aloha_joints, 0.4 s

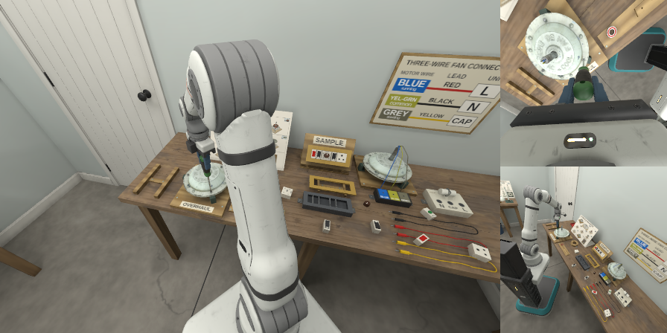R joints 9 17 106 0 56 75, 539 -71 218, 1 0 -100, -99 -10 -1, 31. Torso joints 466. Base. Head -35 43. Camera -9 103 706, 60 -42 -68, -57 -82 0
[0.149, 0.291, 1.857, 0.004, 0.983, 1.317, 0.28, 0.466, 0.000, 0.000, 0.000, -0.607, 0.744]

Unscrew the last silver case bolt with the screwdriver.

[0.150, 0.293, 1.865, 0.007, 0.977, 0.328, 0.20, 0.466, 0.000, 0.000, 0.000, -0.607, 0.744]
